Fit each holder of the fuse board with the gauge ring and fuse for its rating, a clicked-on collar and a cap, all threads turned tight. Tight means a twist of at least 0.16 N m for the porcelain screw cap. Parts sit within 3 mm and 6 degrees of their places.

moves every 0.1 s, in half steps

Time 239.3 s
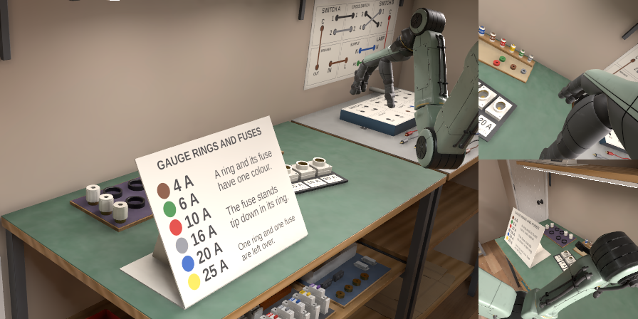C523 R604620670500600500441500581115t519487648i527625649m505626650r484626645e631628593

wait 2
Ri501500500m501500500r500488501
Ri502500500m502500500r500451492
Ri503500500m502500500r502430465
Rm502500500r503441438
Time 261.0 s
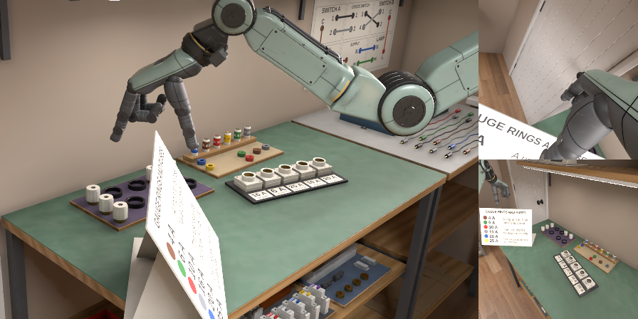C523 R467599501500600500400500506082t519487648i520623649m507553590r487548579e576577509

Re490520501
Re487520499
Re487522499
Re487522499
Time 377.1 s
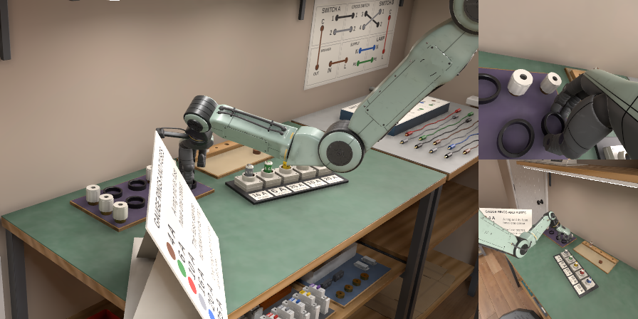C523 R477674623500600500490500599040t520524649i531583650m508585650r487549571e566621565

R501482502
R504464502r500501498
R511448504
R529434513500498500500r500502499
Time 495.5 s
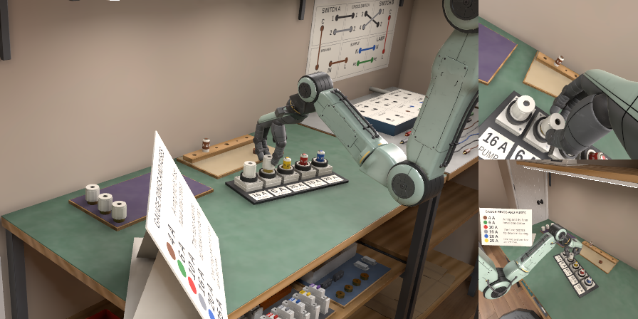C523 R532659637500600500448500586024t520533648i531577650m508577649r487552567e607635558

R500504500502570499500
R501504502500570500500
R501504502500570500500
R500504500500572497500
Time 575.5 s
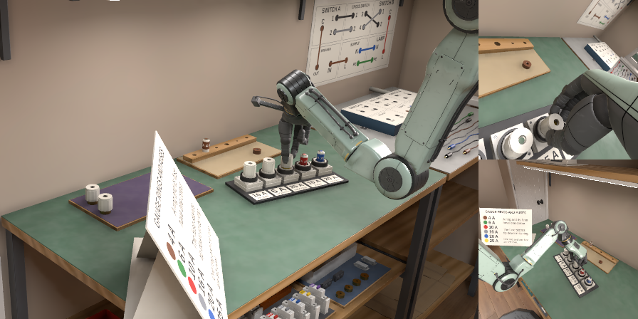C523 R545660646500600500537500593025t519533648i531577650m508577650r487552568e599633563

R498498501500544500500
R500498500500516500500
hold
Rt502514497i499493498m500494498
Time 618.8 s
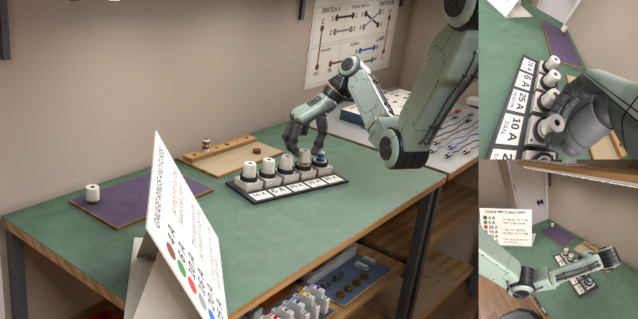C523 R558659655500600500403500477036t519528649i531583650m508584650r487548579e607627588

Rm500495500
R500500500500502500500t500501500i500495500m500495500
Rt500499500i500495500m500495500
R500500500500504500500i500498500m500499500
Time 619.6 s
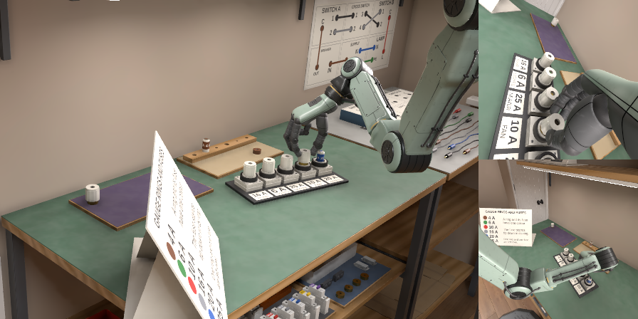C523 R559660655500600500400500492025t519533648i531577650m508578650r487548577e608629584

R500500500500564500500t502517496r500500497
R500498500500568500500r500500497
R500500500502568499500r500500497
R500500500502568499500r500501497
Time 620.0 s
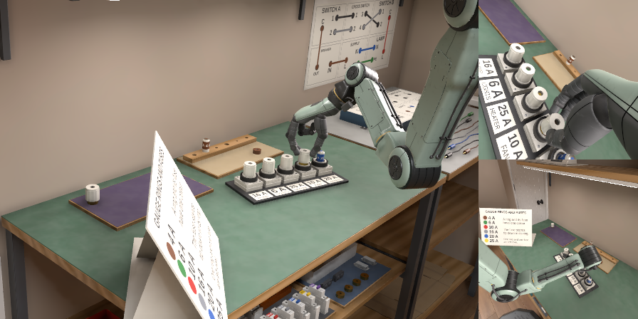C523 R559660655500600500409500542025t519534648i531577649m508577649r487548573e610633571

R500500500501568502500r500501497
R500500500501568502500
R500500500502568499500r500501497
R500500500502566499500
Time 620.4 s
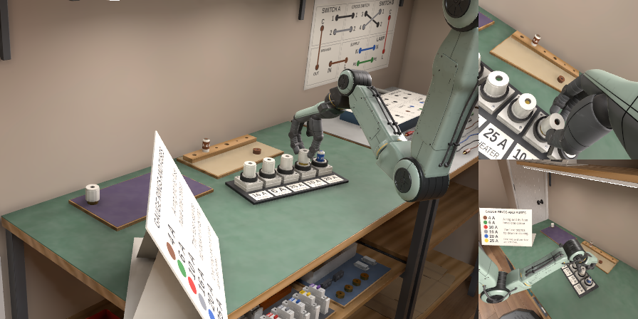C523 R558660655500600500443500582024t519534648i531577649m508577649r487550570e611635561

R500500500500564500500
R501500502500564500500i498491498r500502499
R501500502500566500500
R500498500502568499500
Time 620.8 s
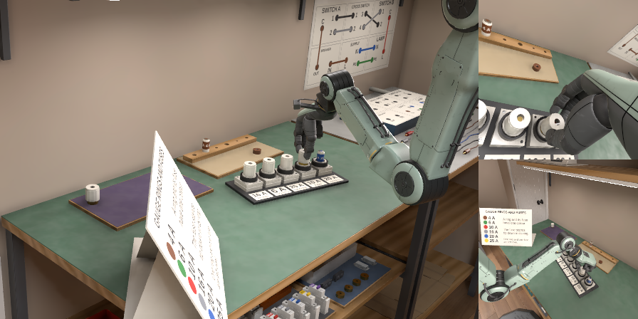C523 R558660655499600500489500599025t520533648i531577650m508577649r487552568e610635559

R501500502502568499500
R501500502500568500500
R501498502499568498500
R501500502499568498500
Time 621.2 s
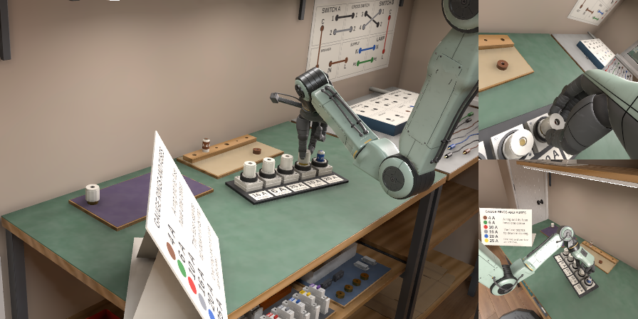C523 R558660655500600501541500591025t520533648i531577650m508577649r487552568e602634564

R501500502500562500500
R502498499500536500500
hold
hold
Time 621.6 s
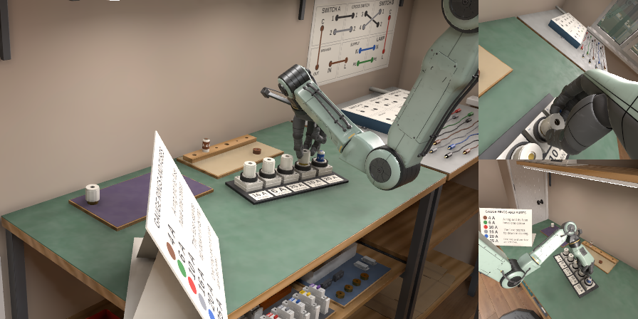C523 R558660655500600501565499576025t519533648i531577650m508577649r487552568e597632569

Rt501513497i499494498m500495498
R501500502499498498500t500504499i500498499m500498499
R501500502499492498500t500499500i500501500m500501500
R502498499500484500500
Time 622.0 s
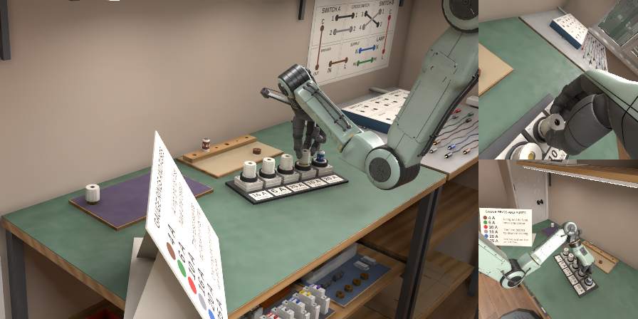C523 R558660656501600500563499577027t520532649i531577650m508578649r487552568e597632569

R502498499498462501500i500501500m500501500
R500500500498440501500t499500500i500501500m500501500
R500500500501430502500t499497500i500503500m500504500
R502500499501430502500t499496500i500504500m500505500
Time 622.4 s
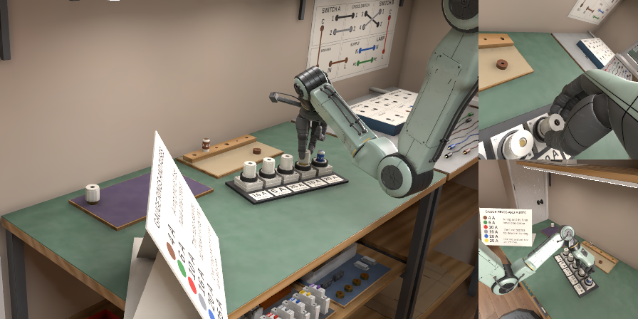C523 R558660656500600500528500596031t520530649i531580650m508580650r487552568e604634563

R502502499500430500500i500503500m500503500
R500502500500430500500t500499500i500502500r500498505
R500500500501430502500t500501500m500501500r500499506
R500500500501432502500i500501500r500499506
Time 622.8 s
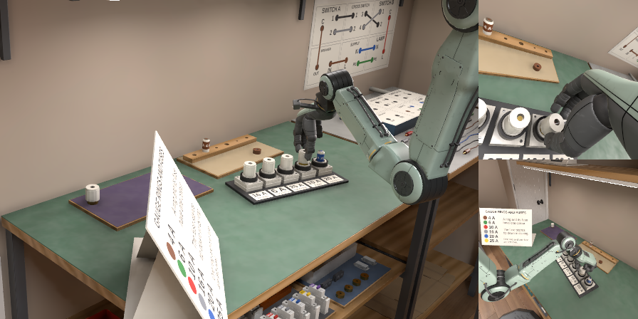C523 R558660655501600500475500597036t519527649i531583650m508583650r487551572e610635559

R500500500501432502500r500499506
R500500500500432503500r500498505
R500500500498432501500r500498504
R500500500498432501500
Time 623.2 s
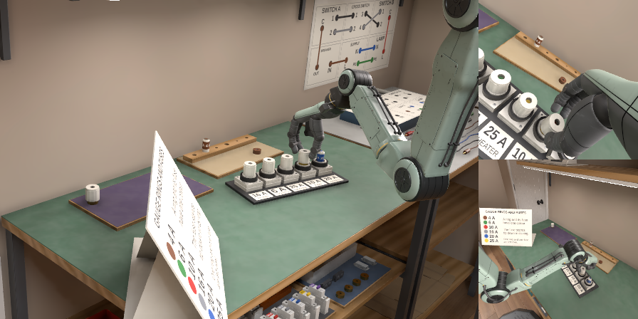C523 R558660655500600501430500571036t519528649i531584650m508584650r487549578e611635563

R500500500498430501500r500500502
R500500500500430500500r500500501
R500500500500430500500
R500500500497430500500
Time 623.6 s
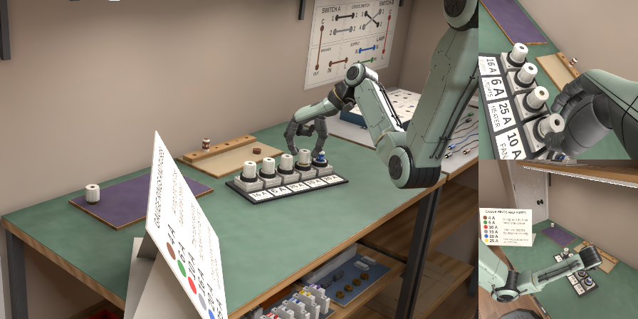C523 R558660655500600501403499525036t519528649i531584650m508584650r487548580e610632574

R500500500497430500500
R501500502497432500500
R500498500497454500500
R500498500500482500500
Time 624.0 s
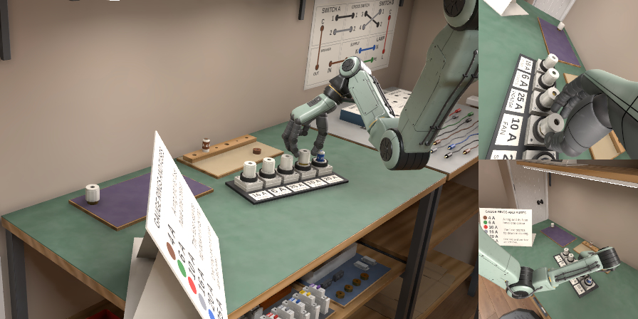C523 R558660656499600500402499478036t519528649i531584650m508584650r487548580e607627587

hold
hold
Rt500501500i500499500
R500500500499502498500t500505500i500495500m501496500
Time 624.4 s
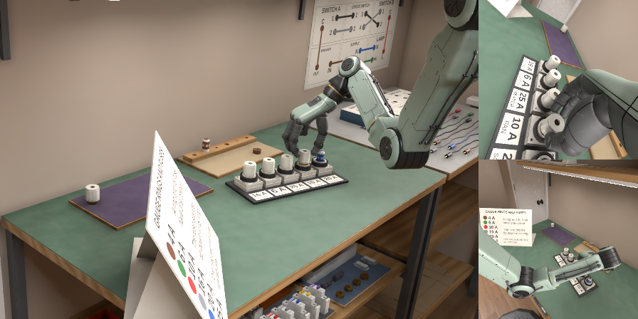C523 R558660655499600500403500477036t519528649i531583650m508584650r487548580e607627588

Rt500505500
R500500500500502500500t500505500i500495500m500495500
Rt500499500i500494500m500495500
R499500498500506500500t500499500i500499500m500495500
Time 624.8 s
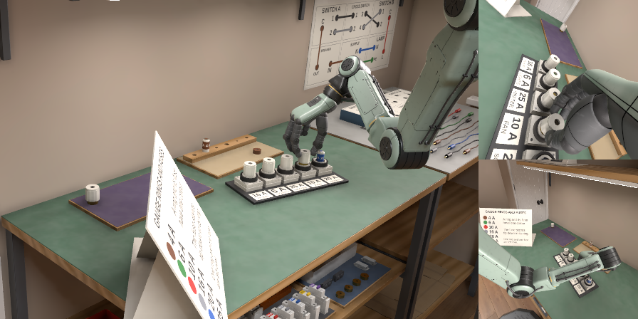C523 R559660655500600500402500478028t519531649i531579650m508579650r487548580e607627587

R500500500500516500500t500506499i499498499m500499499
R500502500500526500500t501515497i499495498m500497498r500500497
R502502499500544500500t502522494i499492497m499494497r500500496
R500500500500560500500i499491497m499492497
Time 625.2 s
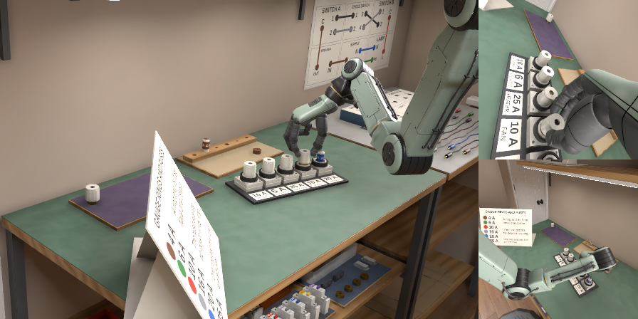C523 R559660655500600500400500500026t519533649i531578650m508579649r487548577e609630582

R498500501500566500500i498490497m499491497r500500497
R498500501503568500500t503519495r500500497
R500500500503568500500r500500497
R500500500500568500500r500501497
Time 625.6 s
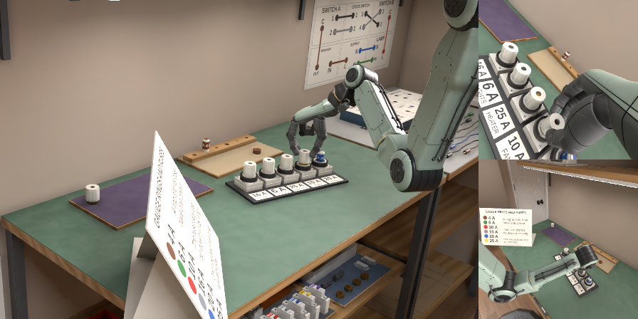C523 R559660655500600500413500550025t520533649i531578650m508578649r487548573e611634568

R500500500500568500500r500501497
R500500500502568499500
R500500500502566499500m500493497r500501497
R500500500500566500500
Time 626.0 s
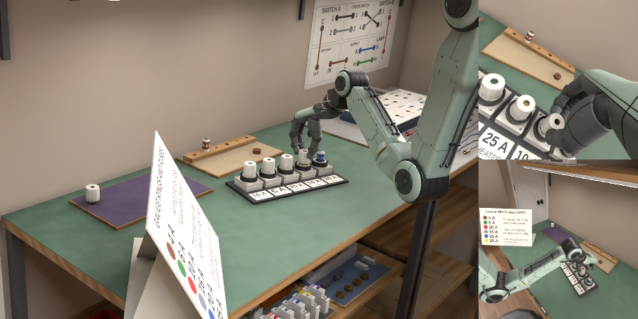C523 R558660655500600500450500586025t520533649i531578650m508578649r487550570e611635560

R500500500500566500500
R500500500502566499500t501519495r500501498
R500498500502566499500
R501498502500566500500
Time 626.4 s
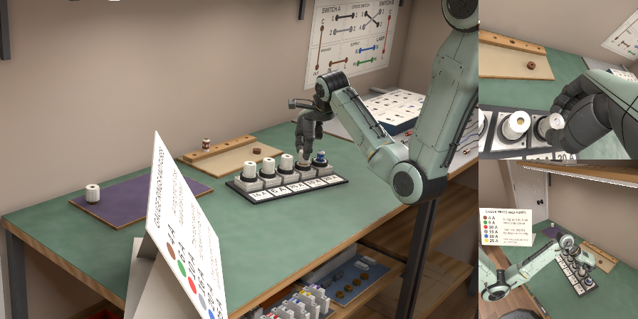C523 R558660655500600500498500600025t520534649i531578650m508578649r487551567e609635559

R501500502500568500500
R501500502500568500500
R501498502499568498500
R501498502499566498500
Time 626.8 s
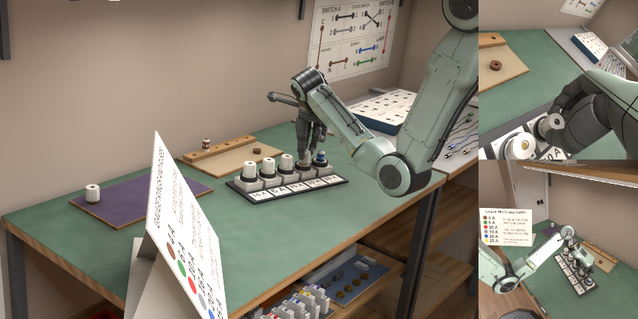C523 R558660655500600500549500587025t520533649i531578650m508578649r487551567e601633566

R501498502500544500500
R503498500500518500500
hold
hold
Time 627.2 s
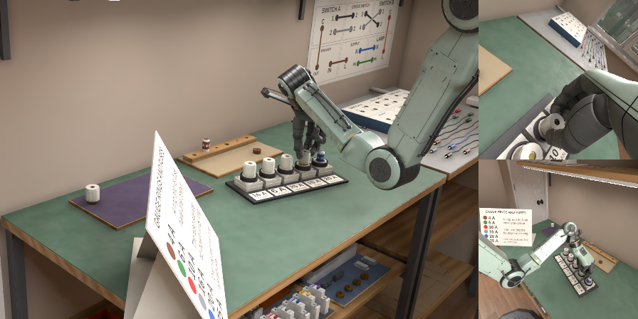C523 R558660655500600501566500575025t520533649i531578650m508578649r487551567e597632569

R503498500499498498500t500512497i499494499m500496499
R503498500499496498500t500502500i500499500m500499500
R503498500500492500500t500499500i500501500m500501500
R503500500500484500500
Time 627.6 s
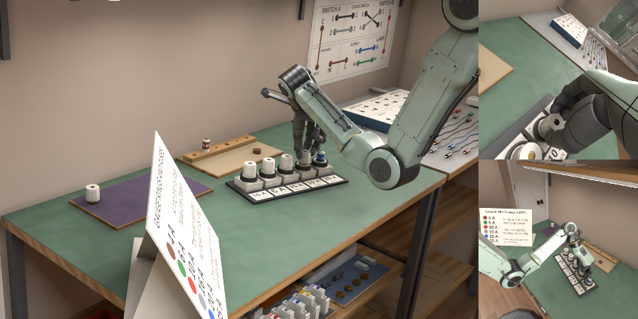C523 R558660655500600500564499577027t520532649i531578650m508578650r487551567e597632569

R500500500500462500500t499500500i500501500m500501500
R500500500500440500500t499500500i500501500m500502500
R502500499500430500500t499497500i500504500m500504500
R502500499498428501500t500497499
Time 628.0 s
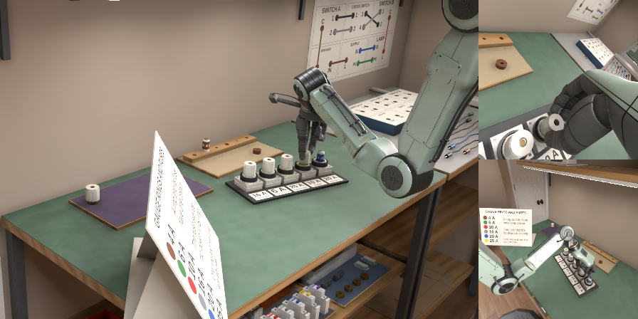C523 R558660655501600500529500596032t520530649i531580650m508581649r487551567e604634563

R500500500500428503500m500502500
R500502500501428502500r500498505
R500502500501430502500t500501500m500501500r500497508
R500500500501432502500t500501500r500497508
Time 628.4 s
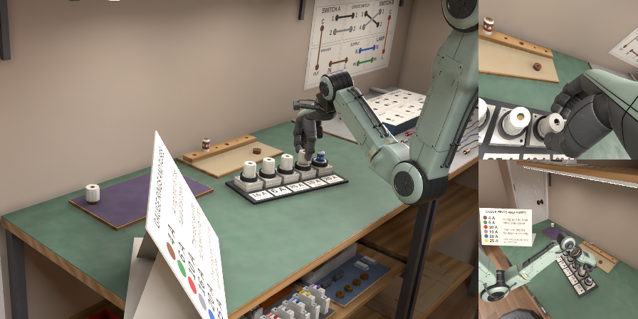C523 R558660655501600500475500597036t520528648i531583650m508583649r487549572e610635559

R500498500501432502500i500501500r500499507
R500500500498432501500r500500505
R500500500498432501500
R500500500500430503500
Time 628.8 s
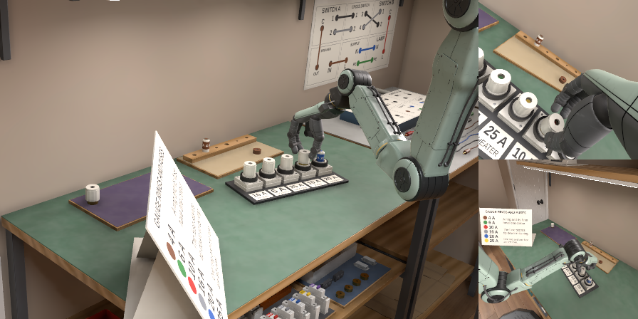C523 R558660655500600500430500571036t520528648i531584650m508583649r487548579e611635563

R500500500498430501500
R500500500500430500500
R500500500500430500500
R500500500498430501500
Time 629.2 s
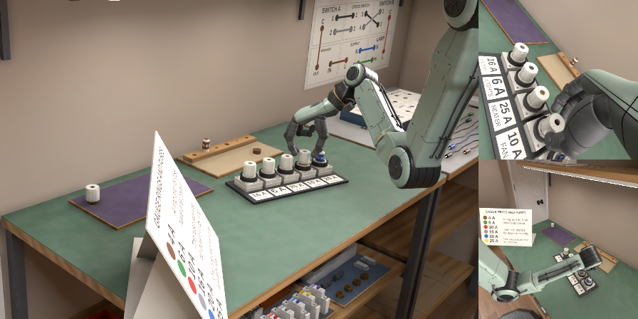C523 R558660655500600501403500524036t520528648i531584650m508583649r487548579e610632574

R500498500497430500500
R500498500497432500500
R500498500498454501500
hold
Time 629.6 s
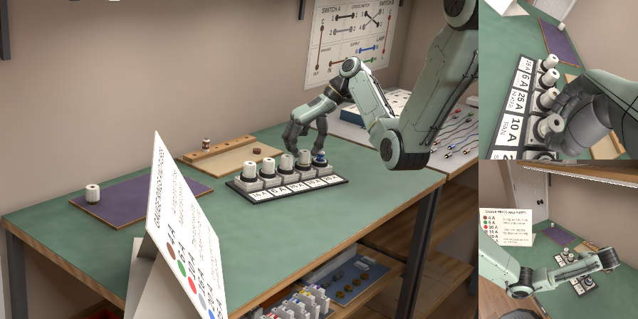C523 R558660655499600500402499478036t520528648i531584650m508583649r487548579e607628587

R500500497499498498500
hold
Ri500499500
Rt500504500i500495500m500496500
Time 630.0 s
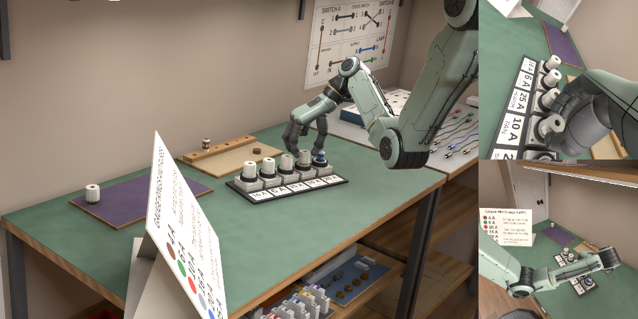C523 R558660655500600500403500477036t520528648i531584650m508583649r487548579e607627587

hold
R500500500500502500500t500504500i500495500m500496500
Rt500499500i500495500m500496500
R500500500500502500500i500495500m500496500
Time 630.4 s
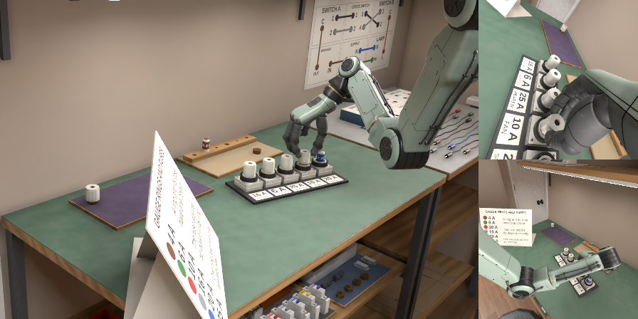C523 R558660655500600500402500478029t520531649i531578650m508579650r487548579e607627587

R500500500500504500500t500505499i499498499m500499499
R500500500500512500500t501514497i499496498m500497498r500501497
R501500502500524500500t502521495i499493497m500494497r500500496
R500500500500542500500i499492498m500493498
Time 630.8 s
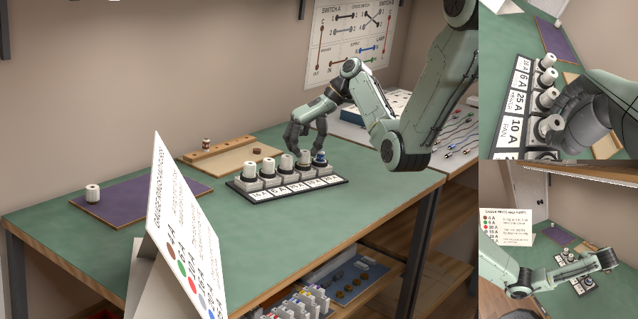C523 R558660655500600500401500488026t519533648i531577650m508579649r487549577e608629585

R500500500500558500500i499491498m500492498r500500497
R500500500502566499500m500492497r500500497
R500500500502568499500r500500497
R500500500501568502500r500501497
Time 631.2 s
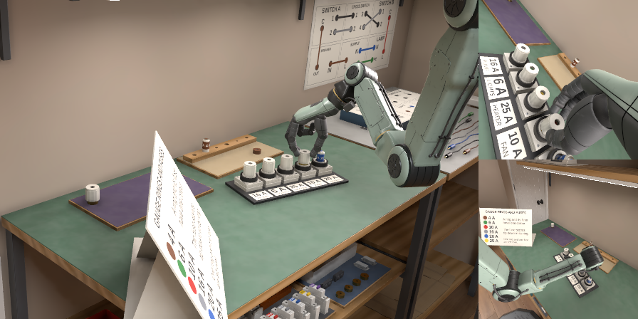C523 R558660655500600500406500535025t519533648i531577650m508579649r487548573e610633572

R500500500501568502500r500501497
R500500500502568499500
R500500500502568499500r500501497
R500500500500566500500
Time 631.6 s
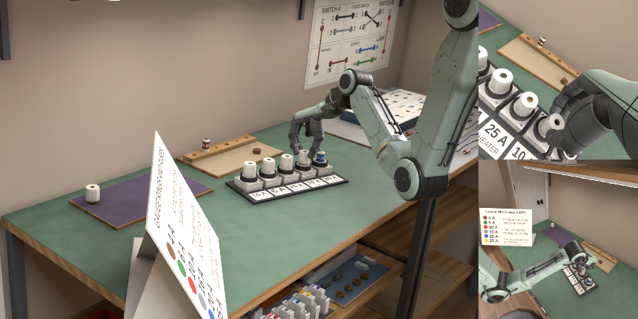C523 R558660655500600500437500578025t519533648i532577650m508578649r487550570e611635561

R501500502500566500500
R501500502500566500500t503518495i498491497r500502499
R500500500502566499500
R500500500502566499500
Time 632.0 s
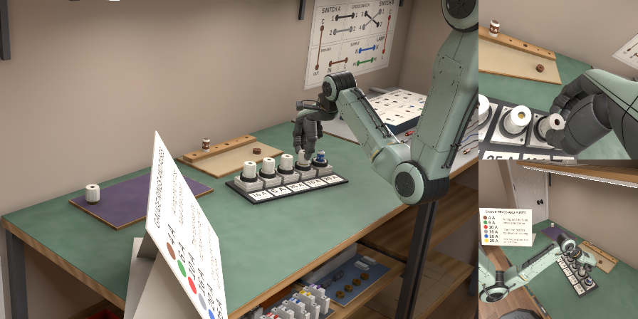C523 R558660655499600500477500597025t519533648i531577650m508578649r487551568e610635558

R503500500500566500500
R503500500499568498500
R501500502499568498500
R501500502500568500500
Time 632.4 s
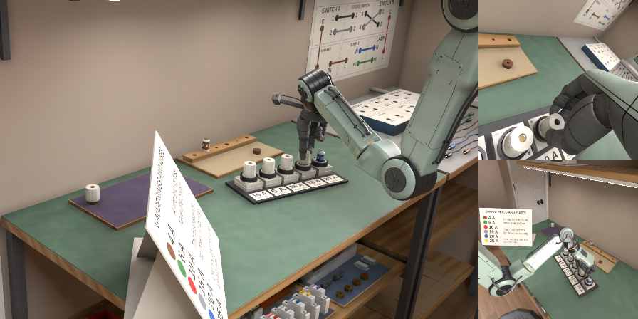C523 R558660655500600500534500594025t520533648i531577650m508578649r487552567e604634563

R503498500500568500500
R502498499499550498500
R502498499499522498500
R503498500
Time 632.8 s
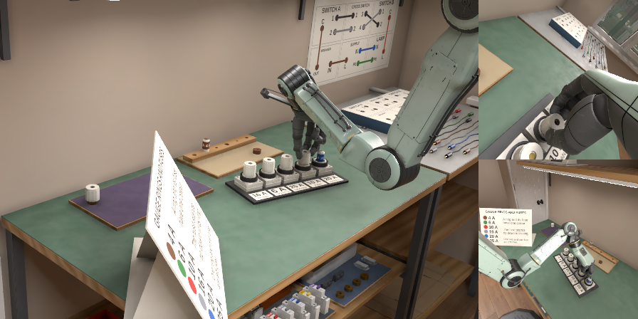C523 R558660655500600501566499576025t520533648i531577650m508578649r487552567e597632569

hold
Rt502517496m499493498
Rt501508498i499496499m500496499
R502498499500498500500t499500500i500501500m501500500
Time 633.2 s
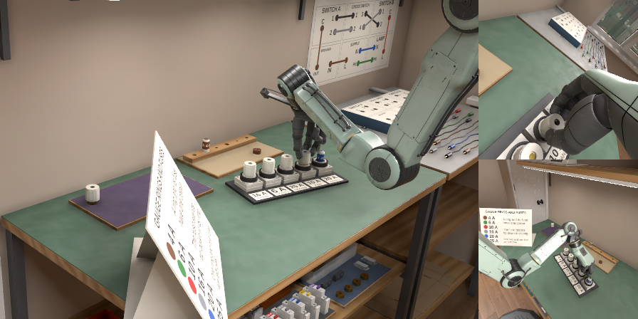C523 R558660655500600500566500575025t520533648i531577650m508578649r487552567e596632569

R502500499500494500500t500499500m500501500
R502500499500488500500i500501500
R502500499500470500500m500501500
R500500500500446500500t499499500i500501500m500502500
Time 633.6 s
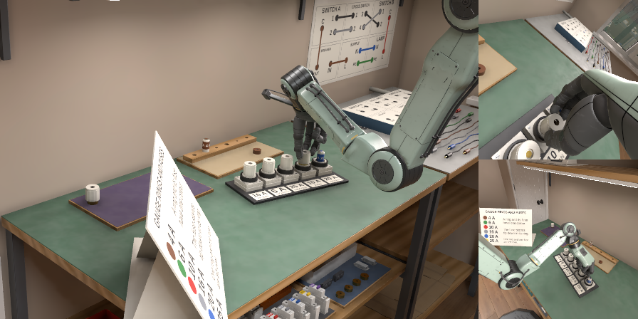C523 R558660655500600500560499580029t521531649i531579650m508579649r487552567e599633567

R500500500500432500500t499498500i500503500m500503500
R502500499500430500500t499497500
R500500500500428503500t500499500i500503500r500499502
R498500501500428503500m500501500r500497507
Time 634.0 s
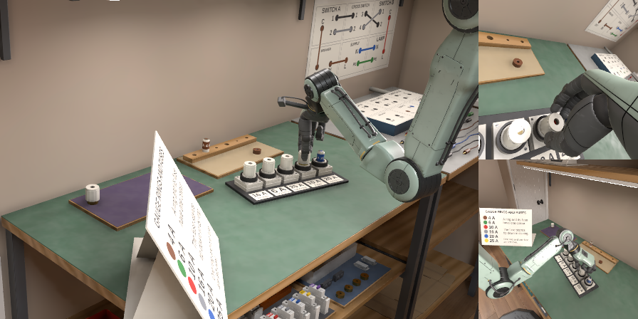C523 R559660655501600500507500600035t520528649i531582650m508582649r487552568e607635560

R500498500501430502500r500497508
R500498500501432502500i499501500m500501500r500498508
R500500500501432502500r500499505
R500500500501432502500r500500503
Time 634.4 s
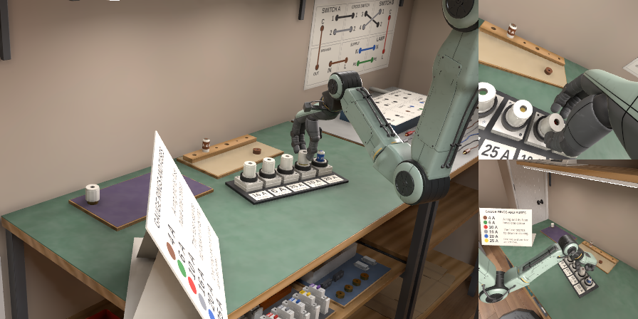C523 R559660655501600500455500589035t520529649i531583650m508583649r487548578e611635559

R500500500500432503500r500500502
R500500500498432501500
R500498500500430500500
R498498501500430500500
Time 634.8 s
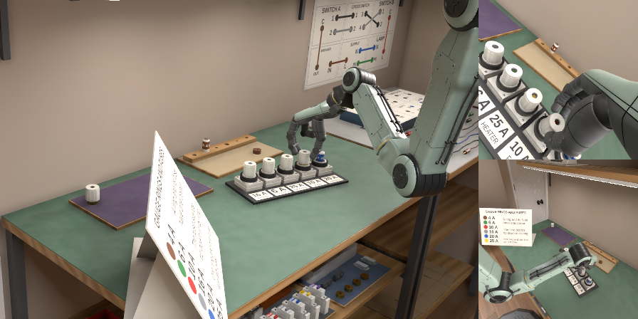C523 R558660655500600501416500554036t520529649i530584650m508583649r487548579e611634566

R500500500498430501500
R500500500498430501500
R500500500498430501500
R500500500497430500500
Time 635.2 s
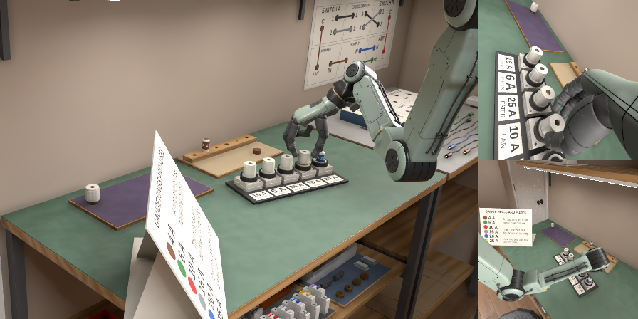C523 R558660655499600501400499503036t520529649i530584650m508583649r487548579e609631580

R500498500497444500500
R498498501500472500500
R500500500500492500500
hold
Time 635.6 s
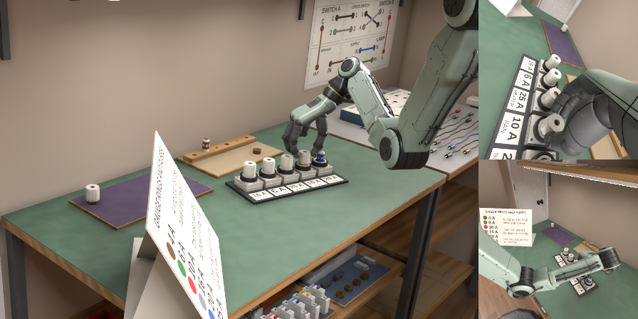C523 R558660655499600500403500477036t520529649i530584650m508583649r487548579e607627587

hold
Rt500503500i500497500m500498500
Rt500505500i500495500m500496500
R500500500500502500500m500496500
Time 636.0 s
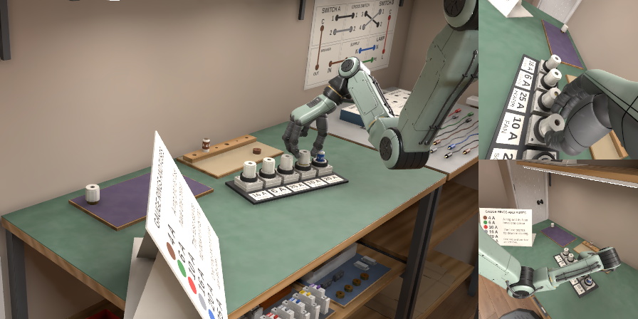C523 R558660655499600500403499477031t520531649i530581650m508582649r487548579e607627587

Rt499500500i500495500m500496500
R499500498500504500500i500495500m500496500
R500500500499506498500t500501500i500499500m499500500
R500500500499514498500t501510498i500498499m500498499r500500499
